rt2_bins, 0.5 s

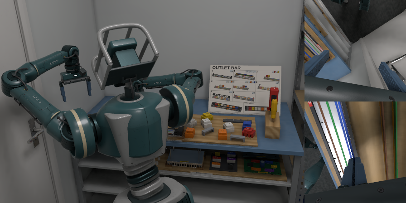R 461 -247 79, 0 0 -100, 73 -68 0, 2. L 404 103 316, 0 0 -100, 0 100 0, 110. Base. Camera -1005 458 836, 82 -44 -38, -49 -87 -6

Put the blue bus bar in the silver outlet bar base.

0 122 133 126 127 129 128 254 128 128 128 128 128 128 0 128 128 128
